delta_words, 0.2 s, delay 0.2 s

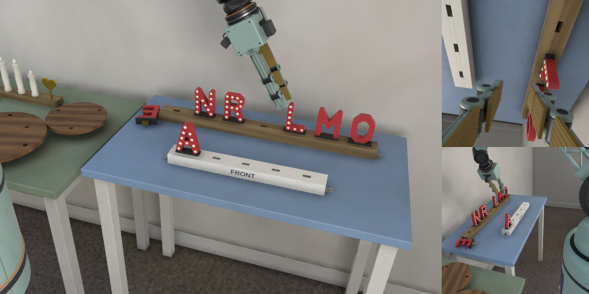R 184 563 1133, 48 86 -17, 31 2 95, 43. Camera 1495, 1 54 84, 100 -3 0

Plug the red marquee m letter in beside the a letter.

R right 90 down 8 away 32 tipright 2
